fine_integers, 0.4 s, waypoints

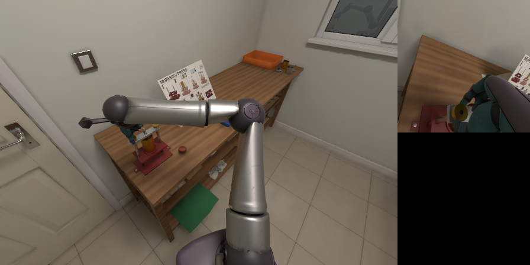R 530 277 196, 0 0 -100, 100 10 0, 14, tips 15 26 125, 16 65 125, 6 45 70, -10 41 63, -22 40 56. Base. Camera 23 133 649, 70 -19 -68, -26 -97 0
53007,27727,19585,21107,23260,15,1356,1513,2634,12463,1619,6508,12515,641,4472,6985,-990,4088,6254,-2191,4030,5587,0,0,0

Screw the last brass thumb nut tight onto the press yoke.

52978,27773,19617,21113,23259,16,1943,636,2364,12421,2368,6839,12476,639,4470,6992,-995,4086,6189,-2152,4033,5542,9,20,0
